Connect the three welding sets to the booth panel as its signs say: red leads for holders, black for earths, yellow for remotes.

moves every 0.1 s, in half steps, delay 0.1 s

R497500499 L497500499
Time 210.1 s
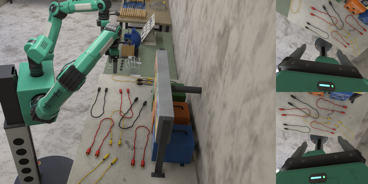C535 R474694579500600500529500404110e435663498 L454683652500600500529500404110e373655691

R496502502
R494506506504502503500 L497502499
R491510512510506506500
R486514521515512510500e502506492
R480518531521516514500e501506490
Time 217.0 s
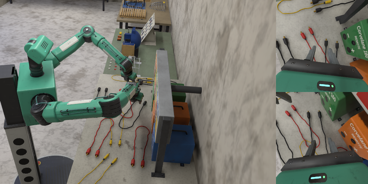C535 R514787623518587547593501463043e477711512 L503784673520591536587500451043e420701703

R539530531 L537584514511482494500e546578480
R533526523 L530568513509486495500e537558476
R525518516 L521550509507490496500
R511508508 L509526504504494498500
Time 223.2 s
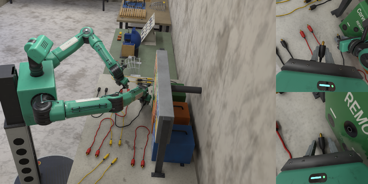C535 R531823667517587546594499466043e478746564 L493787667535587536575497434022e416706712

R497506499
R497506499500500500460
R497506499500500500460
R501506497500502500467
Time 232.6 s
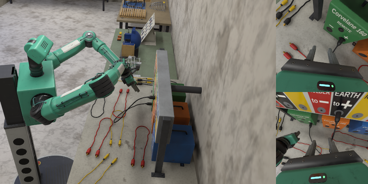C535 R507755618546587516536499407043e465685519 L513792671546586523546499411043e420713711

R433540545501466502500e509510516 L463500558498462501500
R432542546501464502500 L468502558498462501500
R431544549500462500500 L472506558498462501500
R430546551500462500500 L477510558501462502500e494498506
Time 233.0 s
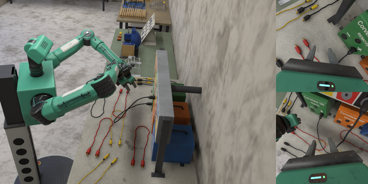C535 R492764629539587529561499421043e467689524 L505792685536586536572499430043e415712716

R430550556500462500500 L479512559501462502500
R434548558502462499500e515524544 L482512555498464501500
R437550561500462500500e515528549 L484516550498464501500
R441552564500460500500e516534555 L485518544500466500500
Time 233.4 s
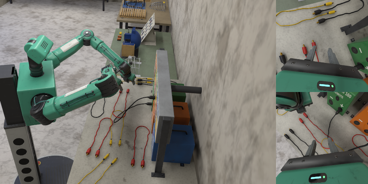C535 R478775641529587539581499441043e471694533 L502795697524587543588499453043e414713718

R448554571500460500500e517540561 L487522534500468500500
R457552576503462501500e516548567 L486524524500470500500
R462550582502464499500e514554568 L483526514500472500500e508528502
R469544578502466499500e510554565 L481524508502474499500e507536508
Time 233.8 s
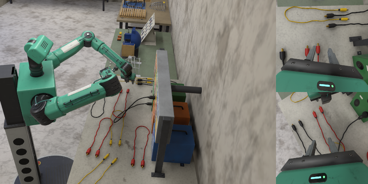C535 R468786658517587546594499466043e474703547 L499800703514587547596499474043e416717718

R476538565502472499500e506546553 L483520507502478499500e506530506
R484528547502478499500e505536538 L488516502500484500500
R492514523
hold
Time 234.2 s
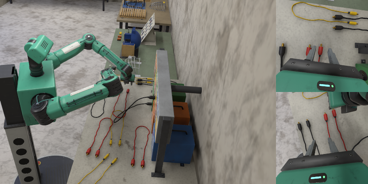C535 R465791668510587548598499482043e475710555 L497804704508587549599499485043e416721718

R496500497500500500500
hold
R499502498
hold
hold
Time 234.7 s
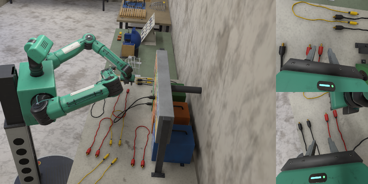C535 R465792669509587548598499482043e475711556 L497804704508587549599499485043e416721718

hold
R500500496
hold
hold
hold
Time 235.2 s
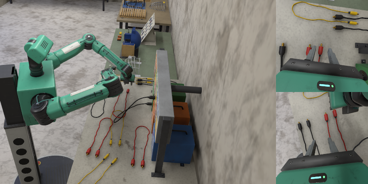C535 R465792668509587548598499482043e475711556 L497803704508587549599499485043e416721718

L497524499
L498548501
L498564501
L500566500
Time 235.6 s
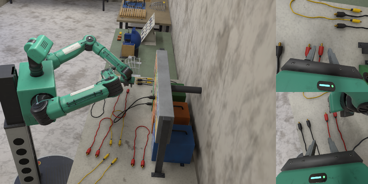C535 R465792668510587548598499482043e475711556 L497812704508587549599499485043e418726718

L497560499e514532492
L497546499e511520492
L499530498501500497500
L499522498
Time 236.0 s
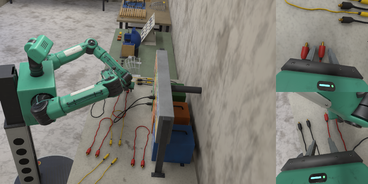C535 R465792668510587548598499482043e475711556 L497822704508587549599499485043e420731717

L499512498
L499510498500500500460
L499510498498500501460
R500502500 L499510498497500499460
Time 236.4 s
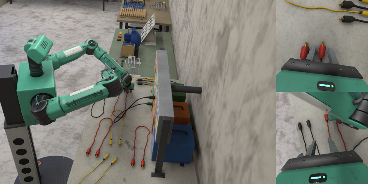C535 R464792668510587548598499482043e475711556 L496822704507587549599500486022e420731717

L504510500499500498478
hold
hold
hold
R501504506 L502486499
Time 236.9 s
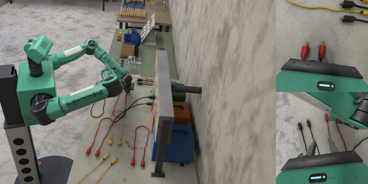C535 R465792668510587548598499482043e475711556 L496822704507587549599500486022e420731716

R502506512 L502460499
R502508520 L502430499e487458505
R501510527502498499500 L502412492500502500500
R504516537 L513404482500506500500
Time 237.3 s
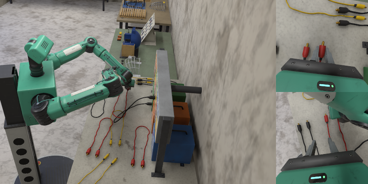C535 R466793673509587549598499483043e475713559 L498810704509587549599499485022e418724718

R511520546502498499500 L524408473498510501500
R521524555e492532548 L535414463498516501500e506460478
R530526559502498499500 L542420455497520499500e513464473
R536526562 L546424446500522500500e519468464
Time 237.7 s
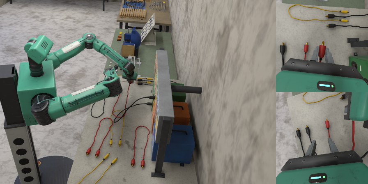C535 R470798684509587549599499484043e473720569 L504791696514587546597499474022e419716714

R541526564 L545430444499524503500e524474460
R542524566500498500500 L546440441500522504500
R538522566498498501500 L542448443500518504500
R529516555 L535462451502512504500
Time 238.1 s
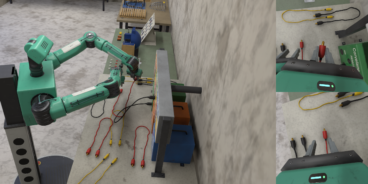C535 R479803698507587549599500486043e469733581 L514778685518588544591501459022e424712705

R522514540498500501500 L526474463502508504500
R511506521 L513488477
hold
R497500499502500499500
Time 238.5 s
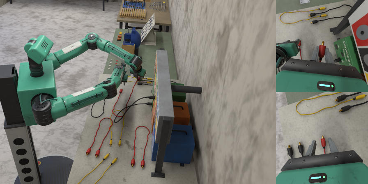C535 R482805704506588548599500486043e466738587 L518775680518588544590503456022e427711700

L497500499
R499504498
R499522498
R499544498500502500500e496522509
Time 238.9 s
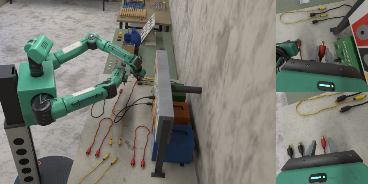C535 R482806704507587548599500486043e466739587 L518774680518588544590503456022e427711700

R500560500e494530510
R502562499502504499500
R501558497
R499546498
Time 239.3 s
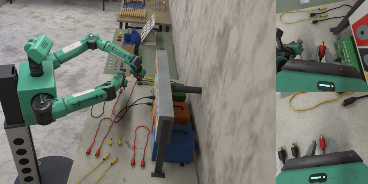C535 R482819704508587549599500484043e465745589 L518775680518588544590503456022e427711700

R499532498
R499522498
hold
R497506499500500500460
